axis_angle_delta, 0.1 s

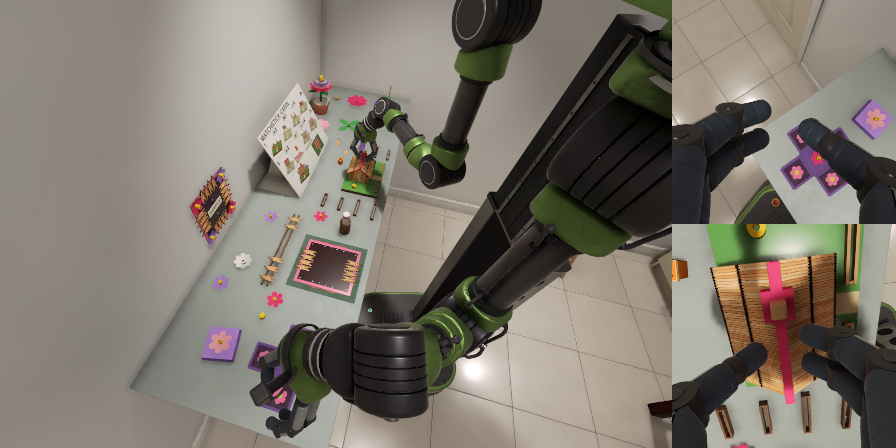R 240 -531 120, -5 0 -100, -96 29 5, 23, tips 0 -21 146, 12 19 147, -12 20 147. L 482 398 421, 43 30 -85, 57 -82 0, 20, tips 0 19 145, 12 -18 147, -12 -18 147. Base. Camera 418 459 935, -5 -61 -79, -100 2 5

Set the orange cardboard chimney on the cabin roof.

right position: 0.4 -0.4 3.1; rotation: -0.31 0.05 0.95 4.7; gripper: 3.1; thumb: 0.0 -0.3 0.0; index: 0.0 0.4 0.0; middle: 0.0 0.4 0.0
left position: 0.0 0.0 0.0; gripper: 2.0; thumb: 0.0 0.0 0.0; index: 0.0 0.0 0.0; middle: 0.0 0.0 0.0
base: 0.0 0.0 0.0
